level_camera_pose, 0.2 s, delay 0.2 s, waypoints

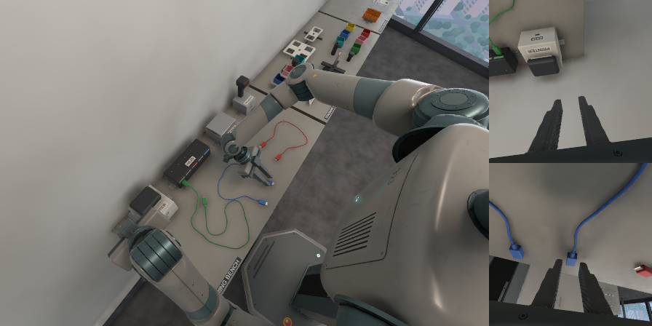R 146 905 409, 64 74 -23, 34 0 94, 30. L -291 625 147, -59 71 38, -55 0 -84, 30. Base. Camera 935, 4 88 48, 100 -4 0
R536726352564574477534500594030 L427656287441571538445500416030 B500500500

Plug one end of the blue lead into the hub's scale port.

R537728352563575478533500594030 L427656287441570539446501416030 B501500500
